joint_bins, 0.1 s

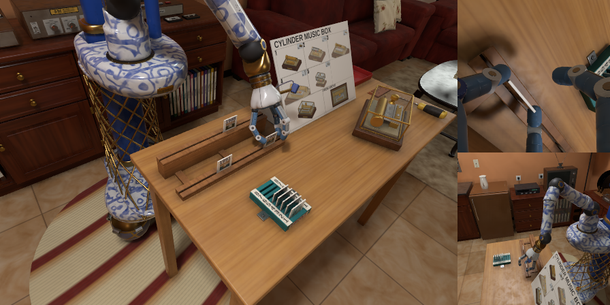R joints 3 51 38 109 -106 37 172, 589 203 63, 55 2 -84, 43 -86 27, 53, tips 0 -36 147, 26 15 146, -31 19 147. Torso joints 537. Base. Camera 977 -314 555, -56 49 -67, 61 79 7

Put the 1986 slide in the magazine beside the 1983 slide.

130 125 129 128 133 126 123 87 128 128 128 128 128 128 128 128 128 128 128 128 128
